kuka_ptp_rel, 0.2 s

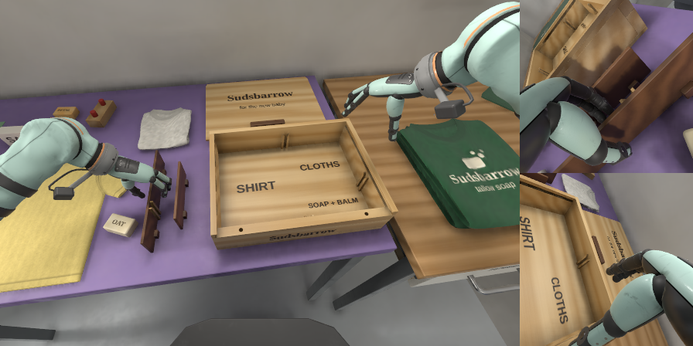R joints 55 66 -24 113 109 -92 34, 500 -211 202, 0 0 -100, 71 70 0, 81, tips 13 -10 103, 18 89 104, 3 90 105. L joints 31 61 -21 107 120 -88 -24, 438 248 44, 0 -1 -100, -13 99 -1, 37, tips 13 -14 105, 18 -64 106, 4 -64 105. Torso joints 222. Base. Head 0 45. Camera 152 0 516, 59 0 -81, 0 -100 0

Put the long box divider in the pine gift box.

L: GRIP(31.1)
L: SET_thumb({thumb_x -0.2, thumb_y -4.5, thumb_z -0.1})
L: SET_index({index_x 0.0, index_y 6.2, index_z 0.0})
L: SET_middle({middle_x 0.0, middle_y 5.7, middle_z -0.1})
